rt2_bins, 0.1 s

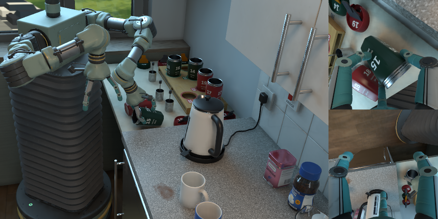R 439 -300 1123, 0 0 -100, 0 100 0, 142, tips 0 -82 147, 71 41 147, -71 41 147. L 504 -14 922, 31 33 -89, 32 -92 -22, 78, tips 0 51 147, 33 -19 145, -42 -30 147. Base. Camera 1125 -1365 1827, -31 80 -51, 91 40 6

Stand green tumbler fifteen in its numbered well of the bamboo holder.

0 128 128 128 128 128 128 0 128 128 128 128 128 128 128 128 128 128 133 141 126 125 132 155 128 127 128 130 126 130 128 129 128 128 128 128
